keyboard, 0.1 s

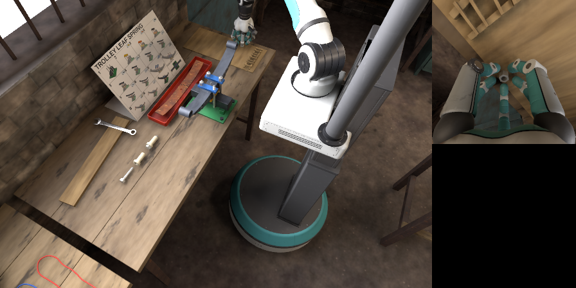R 140 1051 1318, 0 100 0, -91 0 41, 34, tips 0 -25 146, 24 -8 146, 15 20 147, -15 21 146, -23 -8 147. Base. Camera 1923, 0 85 53, 100 0 0

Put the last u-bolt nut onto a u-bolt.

> a1 f1 q1 x3 thumb 0 3 0 index -3 1 0 middle -1 -3 1 ring 1 -2 0 little 4 1 0
